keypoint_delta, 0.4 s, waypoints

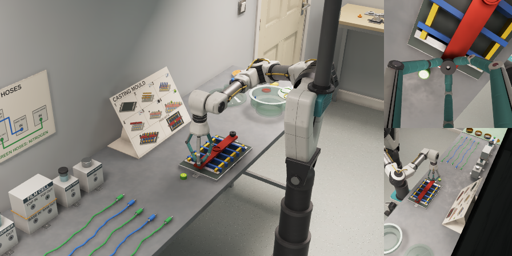R 35 1235 1830, 0 100 0, 81 0 -58, 23, tips 0 -17 198, 16 8 198, -15 10 199. Base. Camera 1298, 0 51 86, 100 0 0

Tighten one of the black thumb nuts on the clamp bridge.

R500499500522500499477500499t500521492i471486487m527480486 B500500500
